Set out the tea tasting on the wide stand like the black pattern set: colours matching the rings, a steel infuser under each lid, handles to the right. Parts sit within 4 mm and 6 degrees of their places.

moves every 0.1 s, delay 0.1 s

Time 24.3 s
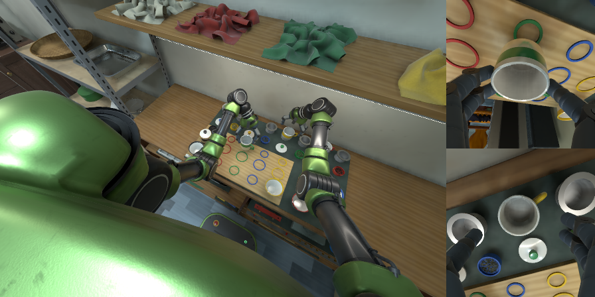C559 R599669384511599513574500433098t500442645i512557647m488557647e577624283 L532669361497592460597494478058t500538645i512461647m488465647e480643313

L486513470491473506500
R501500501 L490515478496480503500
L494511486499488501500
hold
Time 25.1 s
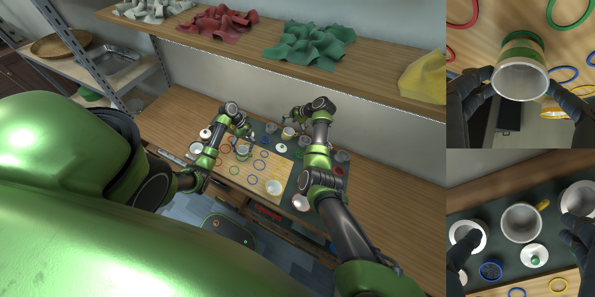C559 R600669387512598513574500433098t500442645i512557647m488557647e579621286 L528675351505587450600500510058t500538645i512461647m488465647e472650301

L500499499500500500500
hold
R500503499500502500500t500509500i500492500m500492500 L500498497504499501500
R499510499500507500500t500513500i500488500m500488500 L501497494512498503500
R499518498500510500500i500488500m500489500 L502497491517498504500
R499524498500510500500t500504500i500497500m500497500 L502497491518498504500
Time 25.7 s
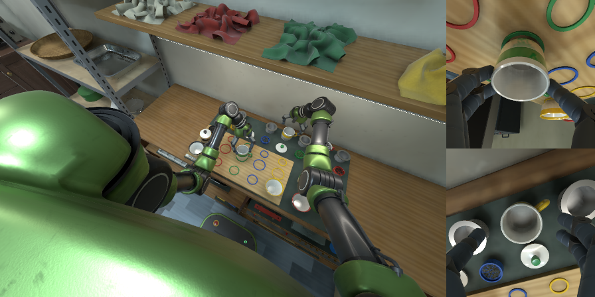C559 R600670387512599513573500432085t500449645i512551647m488550647e578621285 L528675350505588453599500511058t500538645i512461647m488465647e472651299

R499524498501507500500t500502500i500498500m500497500 L501498492513498503500
R499522498t500504500i500497500m500497500 L500498495508499502500
R499516498t500509500i500493500m500493500 L500499498
R500509499t500500501i500499500m500499500
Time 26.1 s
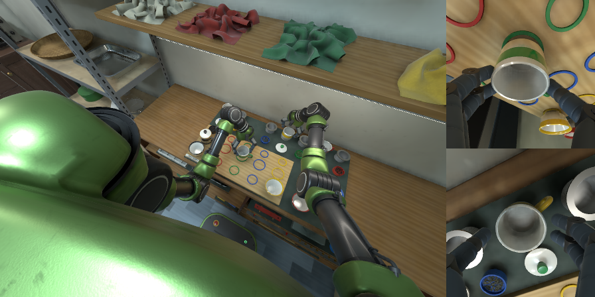C559 R600678387513598512567500426073t500455645i512545647m488545647e577623285 L528674349502595468599502513058t500538645i512461647m488465647e471653294

Rt500497500
R500500499
hold
hold
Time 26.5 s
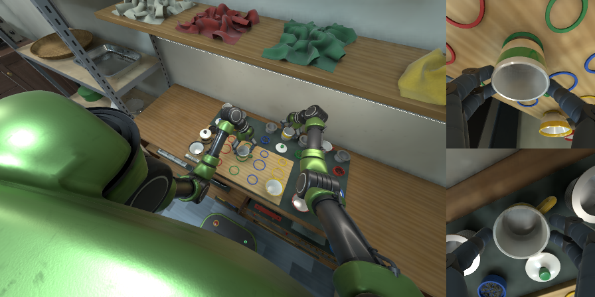C559 R600680387513598512566500425072t500455645i512544647m488543647e577623284 L528674349502595469599502513058t500538645i512461647m488465647e471653293

hold
Lt500489499i500513498m500507499
L500499499
L501499499
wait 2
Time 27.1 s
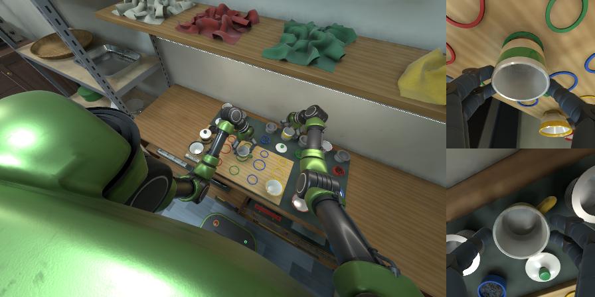C559 R600680387513598512567500425072t500455645i512544647m488543647e577623284 L528674349502595469599502513058t500538645i512461647m488465647e471653293

hold
L499500499500499500500
L499502499501498499500
L499503499
L499505499
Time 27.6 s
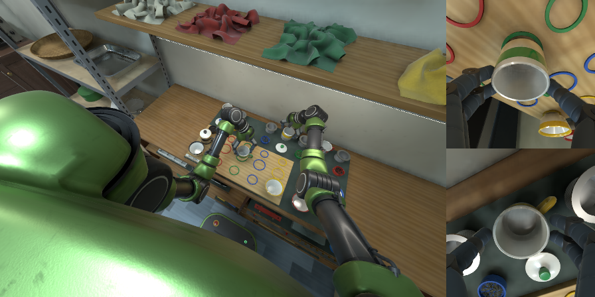C559 R600680387513598512567500425072t500455645i512544647m488543647e577623284 L528675349502595469599502514058t500538645i512461647m488465647e471653293

L500505499
L500505499
L500504499
hold
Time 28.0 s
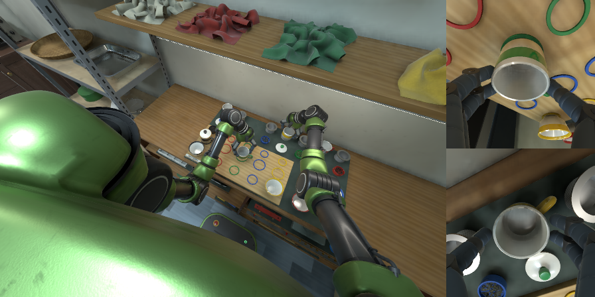C559 R600680387513598512567500425072t500455645i512544647m488543647e577623284 L528677349503595470599501515058t500538645i512461647m488465647e470653292

hold
hold
Rt500505500i500495500m500495500 Lt500494499i500506499m500503499
L500500498500501500500t500499500i500500501m500500501
Rt500505500i500495500m500495500 Lt500501500i500498500m500498500
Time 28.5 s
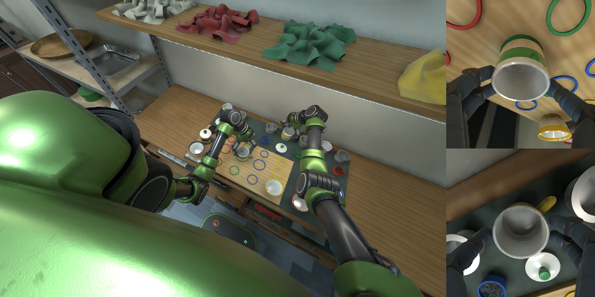C559 R600680387513598512567500425068t500457645i512542647m488541647e577623284 L528677349503595470599502515059t500539645i512461647m488465646e470653292

Rt500505500i500495500m500495500 L500500498500500500500t500503500i500497500m500497500
Rt500505500i500495500m500499500 Lt500504500i500497500m500496500
Rt500501500i500499500 L499498499t500508500i500493500m500491500
R499493498t500505500i500496500m500496500 L499490499t500509500i500493500m500489500
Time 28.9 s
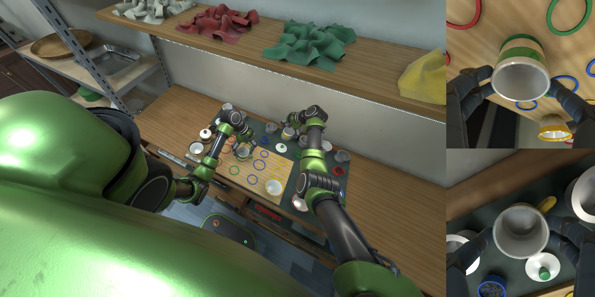C559 R600680387513598512566500425061t500460645i512538647m488539647e577623284 L528677348503595470599502514066t500542645i512458647m488461647e470653291

R499486496t500510499i500493499m500491499 L499483500
R496476490500501500500t500513498i500490499m500489499 L500477505
R493470481500502500500 L500476512501499500500
R487469468500504500500t500513498i500489499m500489499 L501479528503498501500
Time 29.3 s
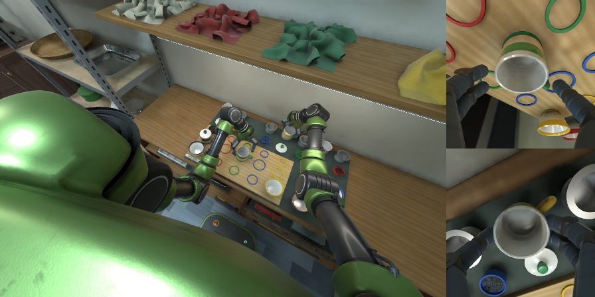C559 R600676385513598512566500425059t500462645i512538647m488538647e577624283 L528673349503595470599502515081t500550645i512452647m488452647e471653293

R482473456500506500500m500489498 L501484544504496501500
R478479446500508500500i500489498 L502489561507494501500
R476485440499510500500 L502493573508492501500
R475491436499511500500 L502496579510491502500
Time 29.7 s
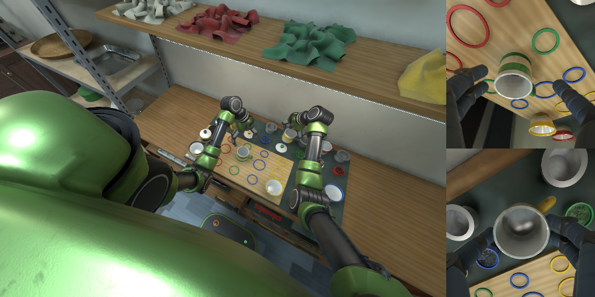C559 R594668372514598512561501421059t500462645i512538647m488538647e573634274 L529668363503597474598502519081t500550645i512452647m488451647e474650302

R474495433499512500500 L502497581511490502500
R473498432499512500500 L502498581512490502500
R473500431499513500500 L502500581512490503500
R473502431499512500500 L502502581512490503500
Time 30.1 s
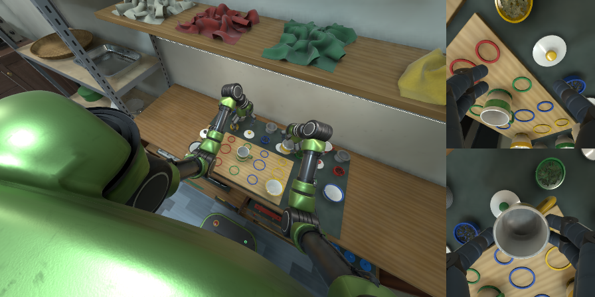C559 R586667352515598510551501414059t500462645i512538647m488538646e566646258 L530667389503599485596501529081t500550645i512452647m488451647e478642316

R473505432500512500500 L502505579511491503500
R475509438500510500500 L502509574510492503500
R479513445500508500500 L502513565508494502500
R484516459499505500500 L501516548507495502500
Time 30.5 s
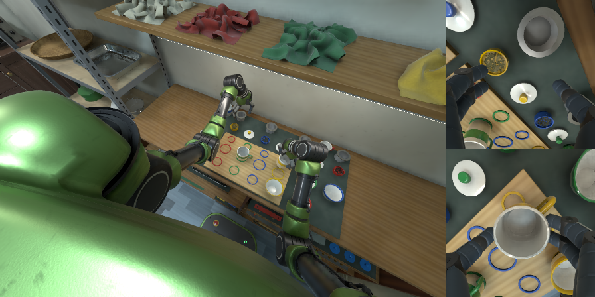C559 R578668332516598508540501408059t500462645i512538647m488538646e560654239 L531669414501600495592501538082t500550645i512452647m488451647e482631329

R490516473499503500500 L501517531
R495512486 L500513516
hold
R499502497
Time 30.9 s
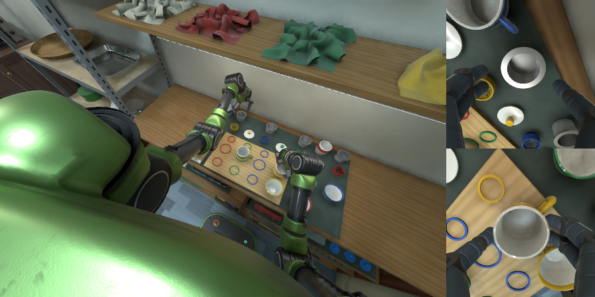C559 R575673324517598507537500407059t500462645i512538647m488538646e557656227 L531674425500600499591501541082t500550645i512452647m488451647e484623337

L500500499
hold
hold
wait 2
R500501499500501500500 L501505499t500498500i500501500m500501500
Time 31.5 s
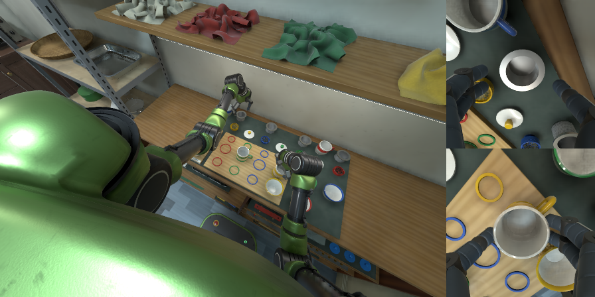C559 R575673323517598507537500407059t500462645i512538647m488538646e557656227 L531675425500600500591500541082t500550645i512452647m488451647e484623337

R500502499 L502510500t500493500i500504500m500505500
R500505499 L502516500t500498500i500501500m500502500
R500506499 L502518500t500493500i500505500m500506500
R499507499 L501517499t500501500i500500499m500499500
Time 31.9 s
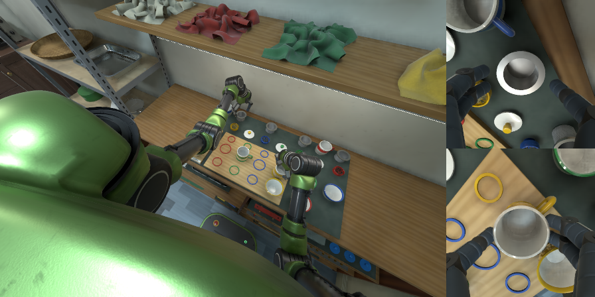C559 R575675324517598506536500407059t500462645i512538647m488538646e557656227 L531678425500600500591500541075t500546645i512454647m488454647e484623337

R499507499 L501513499m500499500
L500508498i500498500
R500503499
hold
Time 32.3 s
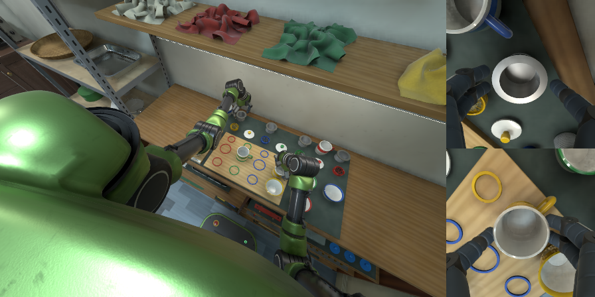C559 R575677324517598506536500407059t500462645i512538647m488538646e556656226 L532683425500600500591500541076t500546645i512454646m488454647e484623337

hold
L500499499
hold
Rt500509498i500492499m500492499 Lt500496500i500504500m500504500
Rt500503500i500497500m500497500 Lt500495500i500505500m500505500
Rt500499500i500501500m500501500 L500498499t500495500i500505500m500505500
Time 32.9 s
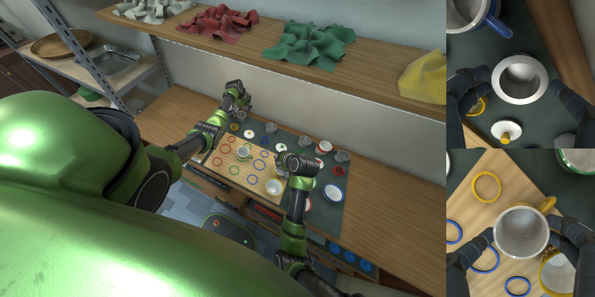C559 R575677324517598506536500407059t500462645i512538647m488538646e556656226 L532683425500600500591500541073t500545645i512455647m488456647e484623337

Rt500498500i500502500m500502500 Lt500495500i500505500m500505500
Rt500497500i500503500m500503500 Lt500495500i500505500m500505500
Rt500496500i500504500m500504500 Lt500500501i500501500m500501500
R500498499t500491500i500508500m500508500 L499497499t500497500i500502500m500502500
R500490499t500493500 L499489498t500495500i500503500m500503500
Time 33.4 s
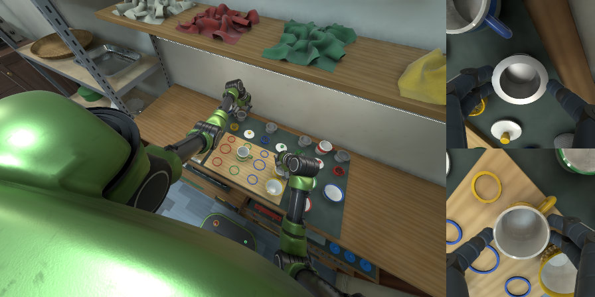C559 R575677324517598506536500407066t500458645i512541647m488541647e556656225 L532683425500600500591500541065t500541646i512459647m488460647e484623337

R501481500 L499479496t500494499
R506474506500501501500 L499463488500501500500
R515472514 L499452476500502500500i500504499m500504499
R529476529499502503500 L499450458500504500500
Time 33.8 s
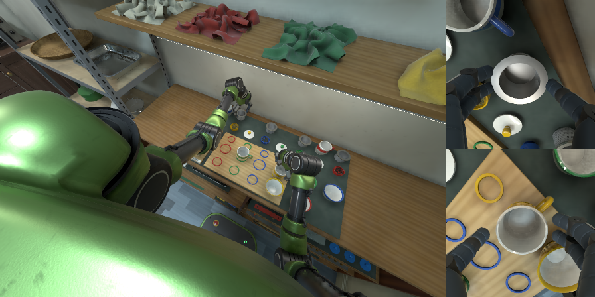C559 R575673324516598506536500407079t500451645i512547647m488548646e557656228 L532678425500600500591500541064t500540645i512459647m488459647e484624336

R543481543499503504500 L498455441500506500500i500504500
R554487554498505505500 L497466426500508500500
R560491560498506506500 L496476418499510500500
R562495562498506506500 L496486412499512500500
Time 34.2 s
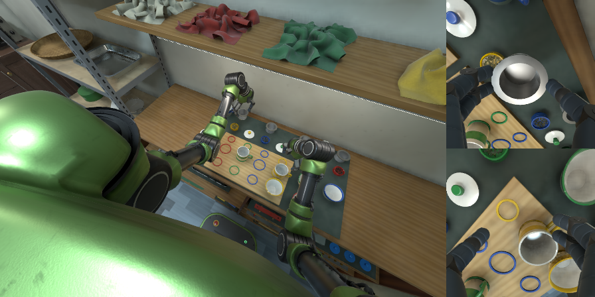C559 R586667335513599504533500406079t500451645i512548647m488548646e563652243 L531664410500600501593499536064t500540645i512459647m488460646e482633327

R562498562499506507500 L496493409499513501500
R562501561499506506500 L495497408499513501500
R560505559499506506500 L496499408499512501500
R555511555500505505500 L496500411499511500500
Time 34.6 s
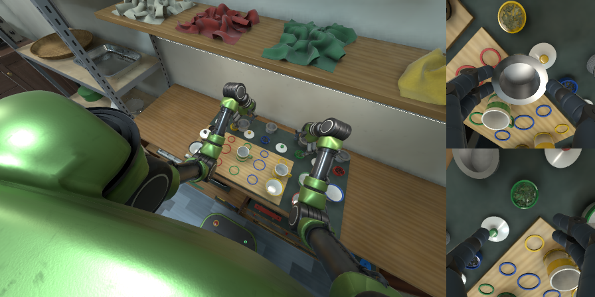C559 R605666355506600501527499404079t500451645i512548647m488548646e575641263 L530660383500600501597500524064t500540645i512459647m488460646e478645310

R548516548500504504500 L496501417499510500500
R535520535 L496503433498507500500
R523521522501502501500 L497505450498505500500
R511517511501501500500 L498505470
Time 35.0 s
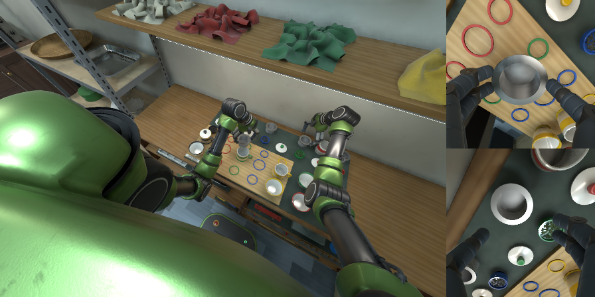C559 R621670371500600499522499403079t500451645i512548647m488548646e586626278 L528660357500600501599500513064t500540645i512459647m488460646e472653293

hold
hold
hold
hold
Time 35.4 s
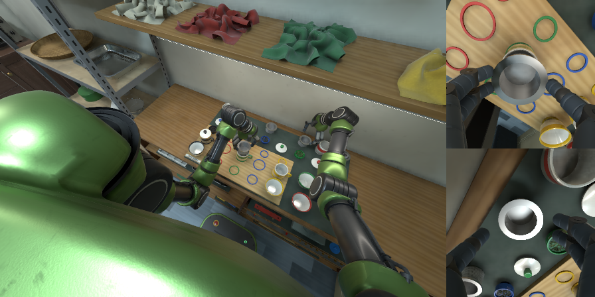C559 R624674374500600500521500402079t500451645i512548647m488548646e588623280 L528662350500600500599500511064t500540645i512459647m488460646e470654288

hold
R499505499 L500502499502500500500
R498511499 L500505498503500501500
R498517498 L500512498
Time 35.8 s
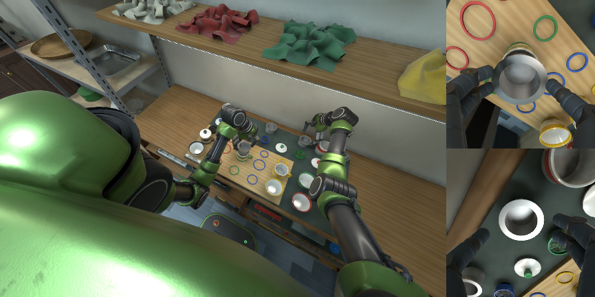C559 R624675374500600500522500402079t500451645i512548647m488548646e588623280 L528662350500600500599500511064t500540645i512459647m488460646e470654288

R498518498 L500518498502500500500
R498517498 L500524499
R499514499 L499526499
L499524499501500500500
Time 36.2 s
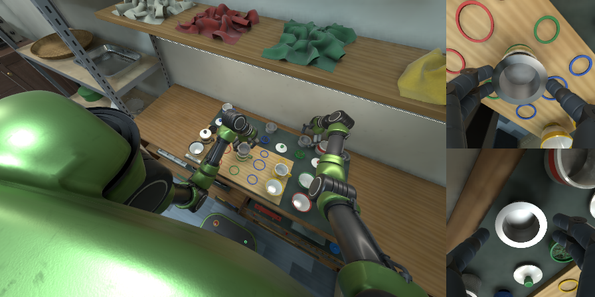C559 R624680374500600500522500402079t500451645i512548647m488548646e587623280 L528667350500600502599500511064t500540645i512459647m488460646e469655285

L499520499
L499513499
hold
hold
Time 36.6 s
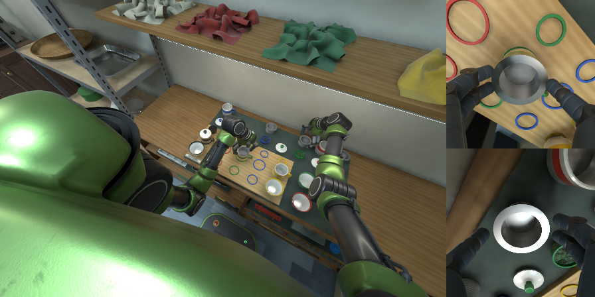C559 R624683374500600500522500402079t500451645i512548647m488548646e587623280 L528674350500600503599500511064t500540645i512459647m488460646e467655282

hold
Rt500505500i500496500m500496500 Lt500497500i500503500m500503501
R499500499i500495500m500495500 L500499499500501500500t500499500i500501500m500501500
Rt500506500i500495500m500495500 Lt500501500i500499500m500499500
Rt500505500i500495500m500495500 L500499499500500500500t500502500i500498500m500498500
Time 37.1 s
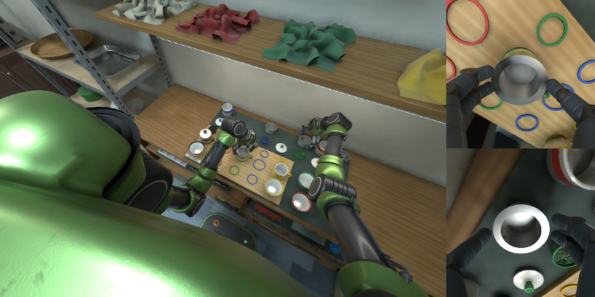C559 R624683374500600500522500402073t500455645i512545647m488545646e587623280 L528674350500600503599500511065t500541645i512459647m488460647e466656282

R499499499t500505500i500495500m500495500 Lt500503500i500496500m500497500
Rt500505500i500495500m500495500 Lt500504500i500495500m500495500
Rt500501500i500499500m500499500 L499495499t500507500i500495500m500494500
R499497498t500504500i500497500m500497500 L500490500
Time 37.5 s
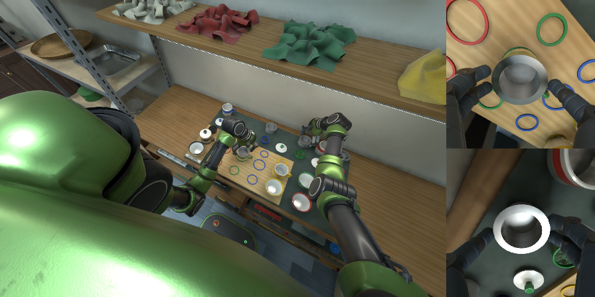C559 R623683374500600500522500402065t500459645i512541647m488541647e587623280 L528674350499600503599500511073t500545645i512455647m488456647e466656282

R499490498t500505500 L503484502
R498480497 L508481506t500501500
R493465493500499500500i500496500m500496500 L517482512501501500500
R487453486500498500500 L526484519503502500500
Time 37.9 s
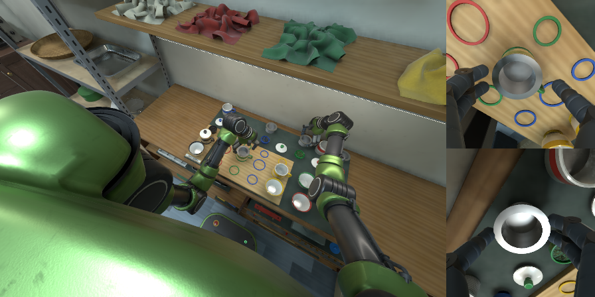C559 R623680374500600500522500402065t500459645i512541647m488541647e587624279 L530670351500600503599500511080t500549645i512453647m488452647e468655284

R475450473500495500500 L535488524504503500500
R464454461500492500500 L541491529505504500500
R454465450500489500500 L544494531506504500500
R447475444499487500500 L546497533506504500500
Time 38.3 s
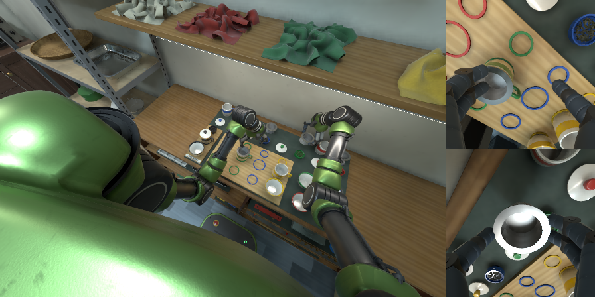C559 R616665366500600501527501404065t500459646i512541647m488541647e584630275 L540666359499600507600500508080t500549645i512453647m488452647e475652292

R443485440499485500500 L546501533506504500500
R441492438499483501500 L546505533506504500500
R441496437499483501500 L543512531506504500500
R441499437499483501500 L538518528505503500500
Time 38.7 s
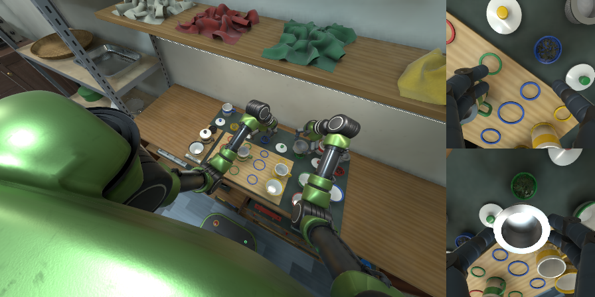C559 R598660348501600501542501409065t500459646i512541647m488541647e575642262 L555667370499599513600501504080t500549645i512453647m488452647e485647301

R443500439499485501500 L530524521504502499500
R447501444499487500500 L521526515503501499500
R457503454499490500500 L512524509502501499500
R468505466499493500500 L505520504
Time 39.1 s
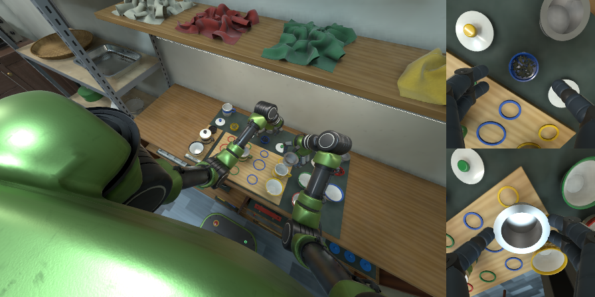C559 R581660330501600501555501417065t500459646i512541647m488541647e566650248 L564674377499599516600500501080t500549645i512453647m488452647e491643306

R481505480499496501500 L502513501
R490503490
hold
hold
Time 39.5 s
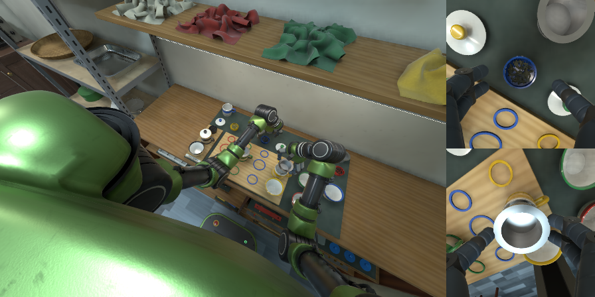C559 R575662324500600500559500419065t500459646i512541647m488541647e563653241 L566678378500599517600500501080t500549645i512453647m488452647e491643306

hold
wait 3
R499502500 L499506501t500495500i500508500m500505500
R499505501 L499514501i500510500
R499512501 L499522501t500495500i500504500m500505500
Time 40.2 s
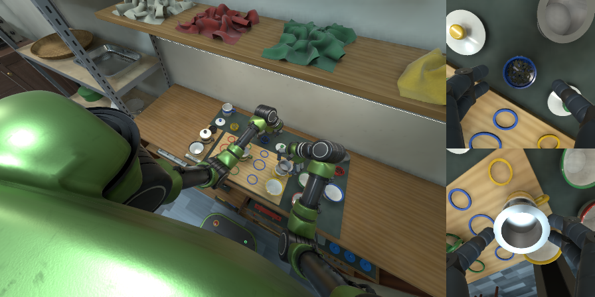C559 R575662324500600500559500419065t500459646i512541647m488541647e562653241 L566679377500599517600500501078t500548645i512454647m488453647e491643306

R499518500 L499525500t500495500i500504500m500505500
R499524499 L500522500t500495500m500505500
R499526499 L499518500t500498500i500502500m500501500
R499525499 L500511500t500495500i500504500m500504500
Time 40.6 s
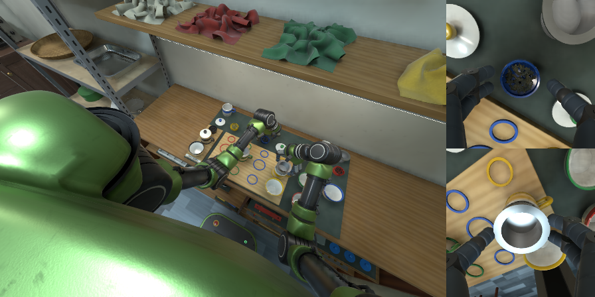C559 R575667324500600500559500419065t500459646i512541647m488541647e562654238 L566686378500599517600500501065t500541645i512461647m488459647e490644305

R500520499 Lt500498500i500501500m500501500
R500513499 Lt500495500i500504500m500504500
Lt500501500i500499500m500501500
Lt500501500
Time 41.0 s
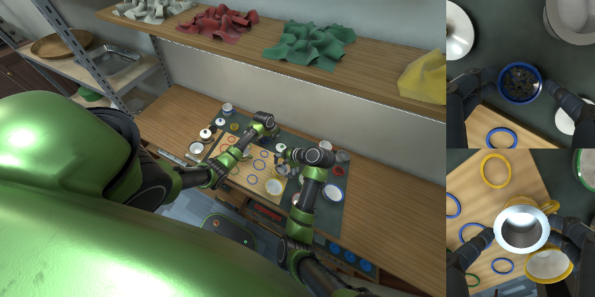C559 R575674324500600500559500420065t500459646i512541647m488541647e561654235 L566689378500599517600500501059t500538645i512463647m488462647e490644305

L499499499
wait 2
Rt500502500i500498500m500498500 Lt500495500i500505500m500505500
Rt500499500i500500501m500500501
Rt500498500i500502500m500502500 Lt500495500i500505500m500505500
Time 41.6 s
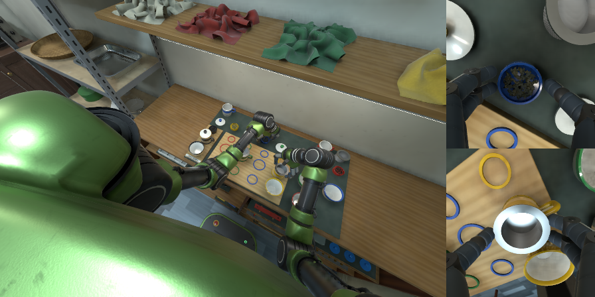C559 R575674324500600500559500419065t500459646i512541647m488541647e561655235 L566689378500599517600500501058t500538645i512463647m488463647e490644305

Rt500497500i500503500m500503500 Lt500495500i500505500m500505500
Rt500496500i500504500m500504500 Lt500495500i500506500m500505500
R499498499t500492500i500508500m500508500 Lt500499500i500501500m500501500
R500491499t500486500i500514500m500513500 L499493498t500494499i500504499m500504499
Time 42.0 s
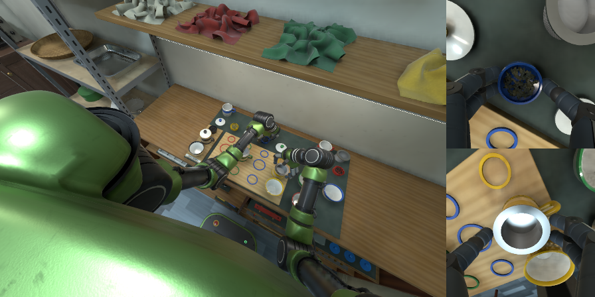C559 R575674324500600500559500419072t500455646i512544647m488545647e561655235 L566689378500599517600500501049t500533646i512468647m488468647e490644305

R503485498500501500500 L499487496t500489497i500508498m500508498
R515481493501504499500i500507499 L498480490501502500500t500486496i500511497m500510497
R529483487502507497500 L496477480501504500500m500510498
R547488480504513494500 L493480465500509500500t500487497i500511498m500511498
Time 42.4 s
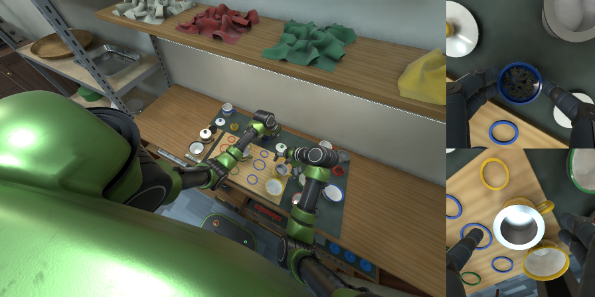C559 R577670323500600500558500418097t500443646i512557647m488556647e561654236 L565685377500598517600500500047t500532645i512469647m488468646e490644304

R560494474505518491500 L491485452500512500500
R566500471505520489500 L490492447500514500500
R563504472505519489500 L489498449500513500500
R551509478503515491500 L491502459499510500500
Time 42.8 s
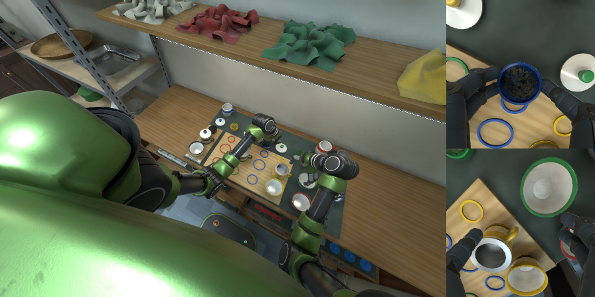C559 R595669316509599505542500409097t500442646i512557646m488556647e562655232 L563681363502598518599500488046t500532645i512468647m488468646e485648298

R536512485502510494500 L493504471499507500500
R520511491 L496504483
hold
R503502498
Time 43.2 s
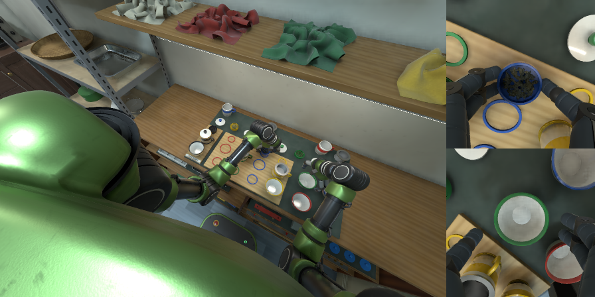C559 R607672311516599505532500405097t500442646i512557646m488556647e561656227 L561682354504598517598500480046t500532645i512468647m488468646e481651292

hold
hold
hold
R498508500t500503500i500497500m500498500 L499500499
R498518501 L500502500
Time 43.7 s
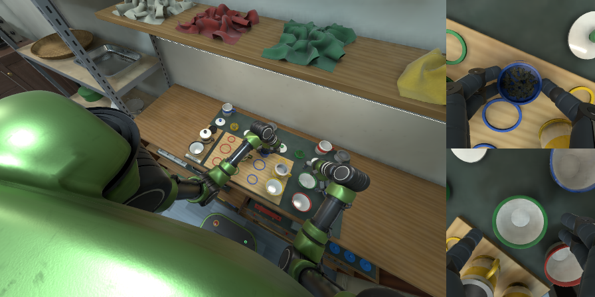C559 R607672311516599505532500405097t500442646i512557646m488556647e561656227 L561682354504598517598500480046t500532645i512468647m488468646e481651291

R498527501500500499500t500502500 L500505499
R499531500t500504500i500496500m500498500 L500507499
R499528500t500501500i500499500m500499500 L499508499
R499524499t500499500 L499508499
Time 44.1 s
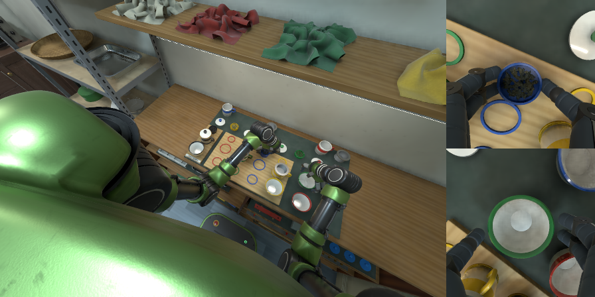C559 R607680311517598505532500405091t500446646i512553646m488554647e560656225 L561684354504598517598500480046t500532645i512468647m488468646e481651291

R499515499
Rt500499500
Ri500501500
hold
